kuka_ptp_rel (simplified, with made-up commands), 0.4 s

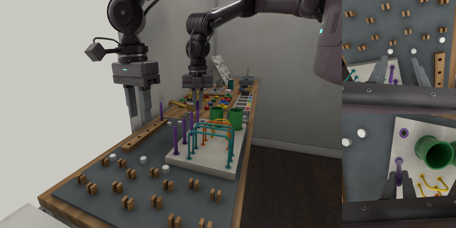R joints 106 33 -115 105 -71 8 56, 461 -133 125, 0 0 -100, -96 -26 0, 10. L joints 120 33 -124 99 -70 21 48, 503 176 191, 0 0 -100, 97 -25 0, 40. Torso joints 735. Base. Camera 249 496 327, 44 -83 -33, -89 -45 -5

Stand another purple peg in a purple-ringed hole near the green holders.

R: PTP_REL {A1 -1.64, A2 -0.24, A3 -0.61, A4 -0.69, A5 1.26, A6 -1.37, A7 -0.41}
R: GRIP(0.0)
